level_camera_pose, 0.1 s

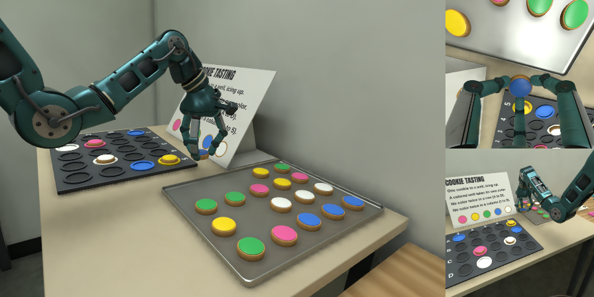R -44 223 611, 1 100 0, -94 1 -33, 40, tips 0 -27 152, 25 15 152, -24 14 152. Base. Camera 296, 2 33 94, 100 -5 0
R489556403501600500406501467040t500500500i500500500m500500500 B500500500

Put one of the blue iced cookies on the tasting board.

R476556405500600500406500467025t500507498i491495496m509495497
